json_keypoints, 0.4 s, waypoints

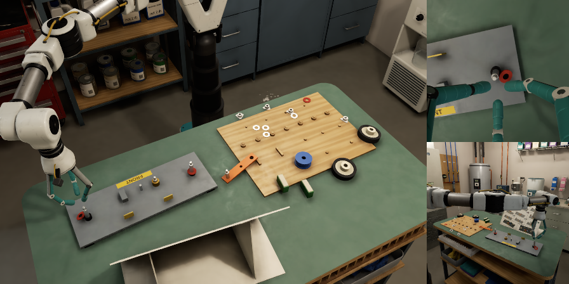R 553 -664 110, 2 4 -100, -63 -77 -4, 23, tips 0 -18 199, 15 9 200, -15 9 199. Base. Camera 1349 -592 1066, -62 28 -73, 44 90 -2
{"arm": {"points": [550.4, -668.1, 229.5, 566.8, -647.2, 110.5, 539.7, -680.1, 108.7], "thumb": [0.0, -18.1, 199.2], "index": [15.3, 8.7, 199.7], "middle": [-15.1, 8.8, 199.4]}, "base": [0.0, 0.0, 0.000]}

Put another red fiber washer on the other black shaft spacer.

{"arm": {"points": [528.5, -707.5, 209.1, 564.2, -677.2, 96.1, 521.9, -695.2, 87.6], "thumb": [0.0, -20.1, 199.2], "index": [16.9, 9.4, 199.7], "middle": [-16.6, 9.5, 199.7]}}
